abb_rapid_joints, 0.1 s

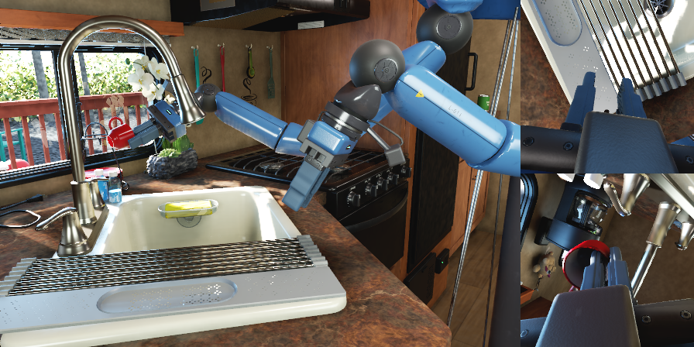R joints 64 39 79 46 -67 101, 522 -777 175, 87 -29 -39, 4 85 -53, 8. L joints -42 48 75 7 -94 -33, 575 -262 140, 27 -41 -87, -95 -26 -18, 28. Torso joints 655. Camera 1082 91 339, -74 -62 -25, -64 77 -2
T_ROB_R: MoveAbsJ [63.6,38.8,78.5,45.6,-66.8,101.3], vmax, fine, tool0;
T_ROB_R: g_MoveTo 8.3;
T_ROB_L: MoveAbsJ [-41.6,47.7,75.2,7.3,-94.0,-33.3], vmax, fine, tool0;
T_ROB_L: g_MoveTo 28.4;
Set_torso [655.3];

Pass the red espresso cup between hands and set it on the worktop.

T_ROB_R: MoveAbsJ [63.7,36.2,85.9,44.9,-73.2,96.3], vmax, fine, tool0;
T_ROB_R: g_MoveTo 0.0;
T_ROB_L: MoveAbsJ [-42.2,48.6,73.7,9.1,-92.6,-38.1], vmax, fine, tool0;
